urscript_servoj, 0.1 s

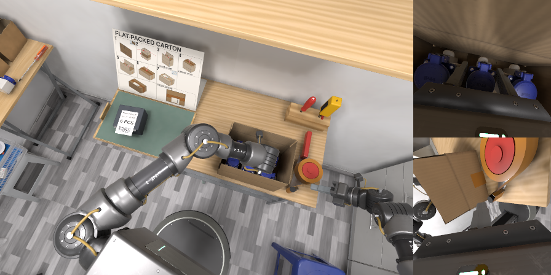R joints 96 46 -127 75 -26 55 -45, 575 -294 128, -9 76 -64, 7 -64 -77, 0. L joints 90 -14 -119 65 -66 -14 5, 619 -27 54, 43 11 -89, 23 -97 0, 63. Torso joints 757. Base. Camera 256 17 1046, 29 17 -94, 51 -86 1
servoj([1.6816, 0.8079, -2.2193, 1.3097, -0.4560, 0.9628, -0.7922]) # right
rq_move(255) # right
servoj([1.5795, -0.2399, -2.0708, 1.1363, -1.1550, -0.2494, 0.0842]) # left
rq_move(108) # left
set_torso([0.757])
set_base([0.000, 0.000, 0.0000])

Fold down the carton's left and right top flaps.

rq_move(254) # right
servoj([1.6004, -0.2352, -2.0560, 1.1551, -1.1726, -0.2418, 0.0934]) # left
set_base([0.000, 0.000, 0.0001])
